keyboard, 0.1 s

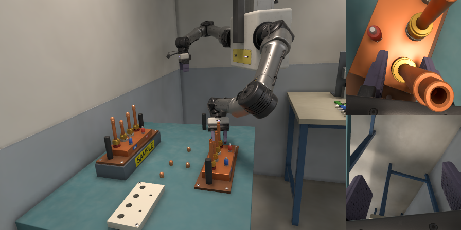R 62 196 1637, 0 100 0, -19 0 98, 94. L 174 447 987, -7 77 -63, -99 0 12, 41. Base. Camera 519, -2 30 95, 100 8 0

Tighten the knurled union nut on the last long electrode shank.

L> a1 q12
